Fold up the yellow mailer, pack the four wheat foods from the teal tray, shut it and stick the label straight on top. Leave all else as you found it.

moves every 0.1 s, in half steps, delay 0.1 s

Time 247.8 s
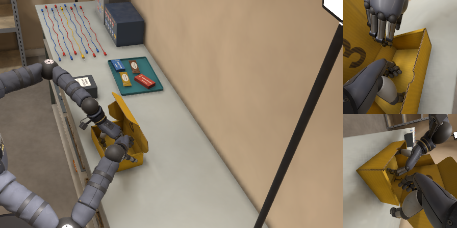C540 R485793529556575535454494589062t515508624i521585625m504585625r487586622l473588609e440787427 L462814554500600500405500530053t511486624i521419625m504419625r488417622l472415609e383760620

R512474484512508528500
R514482484514510534500
R516486483514512534500
R518486482514512534500
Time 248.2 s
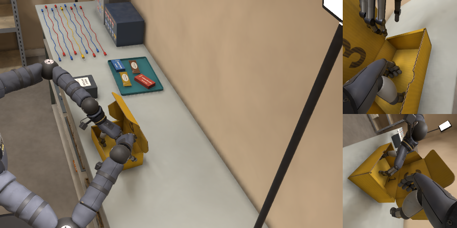C540 R486788525541582539464476590062t515508624i521585625m504585625r487586622l473588609e440786426 L462814554500600500405500530053t511486624i521419625m504419625r488417622l472415609e383760620

R519486480514512534500
R519488480514512535500
R519488480514512534500
R521488479514512534500
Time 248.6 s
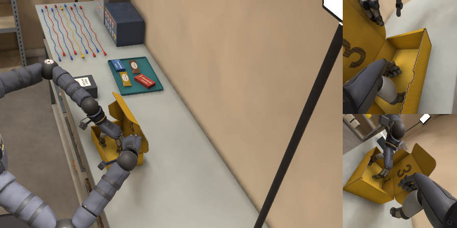C540 R489785521524586545480459589062t515508624i521585625m504585625r487586622l473588609e439786425 L462814554500600500405500530053t511486624i521419625m504419625r488417622l472415609e383760620

R521488479514512534500l499500500
R521488479514512535500
R521490479514512534500e498496492
R522490481514512534500
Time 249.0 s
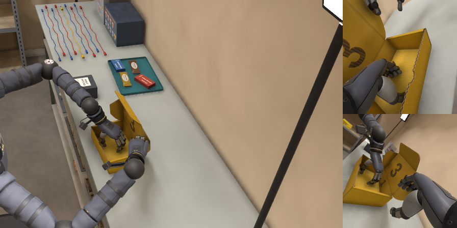C540 R492782516506585553499447585062t515508624i521585625m504585625r487586622l473588609e439787423 L462814554500600500405500530053t511486624i521419625m504419625r488417622l472415609e383760620

R520490482514510534500l498500500
R520490484514510535500
R521492488514512534500
R524494489512512534500l501500500
